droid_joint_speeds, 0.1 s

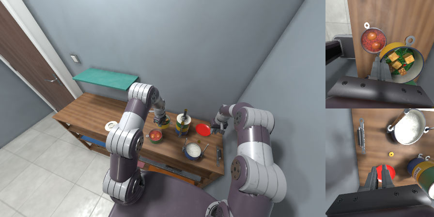R joints 0 43 18 74 0 45 -14, 545 -189 179, 0 0 -100, -24 97 0, 16. L joints 2 32 23 91 0 33 -99, 483 200 177, 2 0 -100, 99 -14 2, 4. Torso joints 784. Base. Camera 21 26 862, 66 22 -72, 31 -95 0

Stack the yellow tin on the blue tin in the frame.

[0.00, 0.01, 0.00, -0.01, 0.00, 0.01, 0.00, 0.83, -0.36, -0.63, 0.05, 0.55, -0.03, -0.02, 0.50, 1.00, 0.000, 0.000, 0.000, 0.00]
